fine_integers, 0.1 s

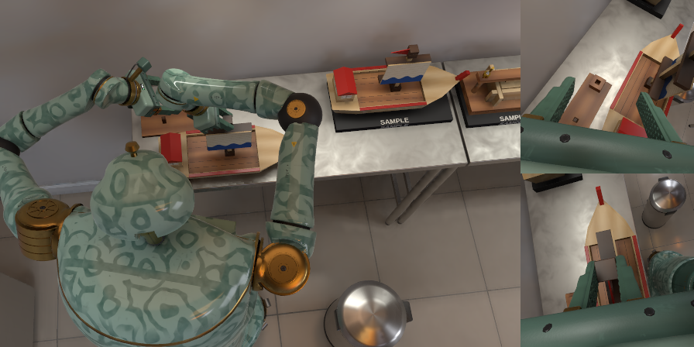R 434 -57 1094, 13 -51 -85, -96 -26 1, 23. L 488 107 1074, 40 -58 -71, -83 -56 0, 80. Base. Camera -173 -206 2342, 36 3 -93, 16 -99 2
43352,-5700,109397,21764,-16574,6134,2341,48843,10737,107383,23091,-12212,9606,8017,0,0,0

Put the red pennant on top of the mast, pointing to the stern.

43409,-5686,109352,21765,-16574,6118,4441,48864,10742,107374,23094,-12213,9604,8017,1,-4,2
